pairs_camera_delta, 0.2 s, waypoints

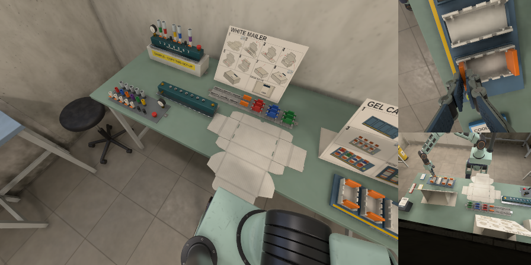R 797 371 514, -1 52 85, 52 -73 45, 7. Base. Camera 702, 0 -51 -86

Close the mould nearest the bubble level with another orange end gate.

position x=-1 y=+6 z=+12 rotation rx=+0.1 ry=-0.1 rz=+0.1 grip=-7
